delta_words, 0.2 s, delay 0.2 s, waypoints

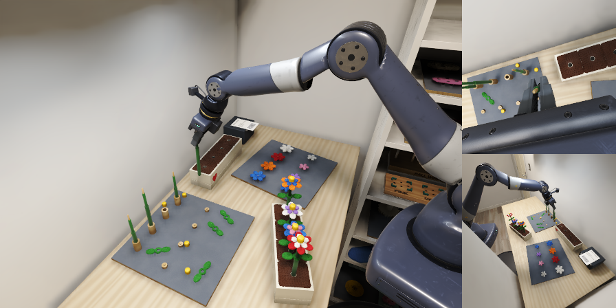R -115 485 773, -40 90 19, 43 0 90, 7. Base. Camera 733, 0 57 82, 100 1 0

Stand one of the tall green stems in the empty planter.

R right 27 down 7 away 47 cw 1 close 7 B500500500
